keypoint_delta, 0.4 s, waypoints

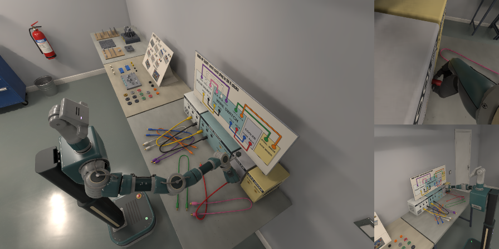R 324 1076 479, 38 87 30, 34 17 -92, 6, tips 12 33 123, 16 62 127, 7 45 63, -10 43 56, -22 42 51. Base. Camera 1979, 0 76 65, 100 -1 0

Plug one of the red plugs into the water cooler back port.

R484482492498498508504502489t502492501i499508499m500497507r500498505l500498505 B500500499
